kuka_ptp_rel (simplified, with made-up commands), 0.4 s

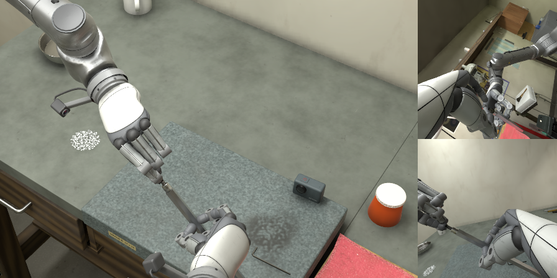R joints 65 54 -21 99 107 -63 39, 663 -118 286, -26 76 -59, 86 46 21, 0, tips 18 41 123, 19 62 124, 7 49 67, -11 46 60. L joints 145 53 -119 96 -145 -16 -101, 614 -72 357, 51 -47 -72, 0 84 -55, 14, tips 16 -29 122, 18 -72 123, 7 -47 80, -11 -43 71. Torso joints 632. Camera 565 -689 1092, 14 67 -73, 98 -18 2

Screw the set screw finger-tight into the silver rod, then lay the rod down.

R: PTP_REL {A1 0.00, A2 -0.04, A3 0.00, A4 -0.13, A5 0.03, A6 -0.04, A7 -0.10}
L: PTP_REL {A1 -4.74, A2 3.92, A3 10.81, A4 7.90, A5 14.54, A6 29.11, A7 7.03}
